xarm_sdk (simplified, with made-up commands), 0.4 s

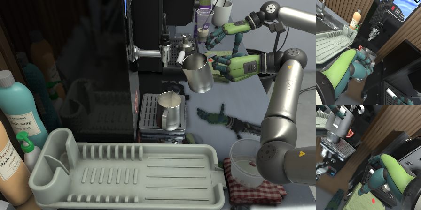R 728 -182 160, 22 26 -94, 61 71 34, 96, tips 15 -12 123, 21 106 124, 4 106 125, -13 107 122, -28 104 102. L 640 -1 235, 92 -18 -35, -19 -98 2, 0, tips 17 -40 124, 26 -54 126, 6 -52 124, -10 -42 56, -22 -42 51. Camera 270 667 694, 52 -54 -66, -72 -69 0
right.set_servo_cartesian([727.8, -182.2, 160.4, 160.0, -0.2, 139.5])
right.set_gripper_position(850)
right.move_thumb(15.0, -12.0, 123.1)
right.move_index(21.1, 105.7, 124.2)
right.move_middle(4.0, 106.3, 125.3)
right.move_ring(-12.5, 106.7, 121.6)
right.move_little(-28.1, 104.4, 102.2)
left.set_servo_cartesian([639.8, -1.1, 234.6, 177.0, -69.8, -8.1])
left.set_gripper_position(0)
left.move_thumb(17.2, -40.2, 123.8)
left.move_index(25.8, -53.9, 125.9)
left.move_middle(6.1, -52.5, 124.2)
left.move_ring(-10.1, -42.3, 56.2)
left.move_little(-22.0, -42.0, 50.9)

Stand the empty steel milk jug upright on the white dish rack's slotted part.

right.set_servo_cartesian([727.7, -182.1, 160.5, 160.0, -0.1, 139.5])
right.move_ring(-12.6, 106.7, 121.6)
left.set_servo_cartesian([584.9, 67.2, 271.0, 177.8, -69.9, -9.3])
left.set_gripper_position(1)
left.move_thumb(17.1, -57.7, 116.6)
left.move_index(21.2, -41.4, 120.5)
left.move_middle(5.7, -47.8, 121.7)
left.move_ring(-10.2, -42.4, 55.9)
left.move_little(-21.7, -42.1, 51.0)
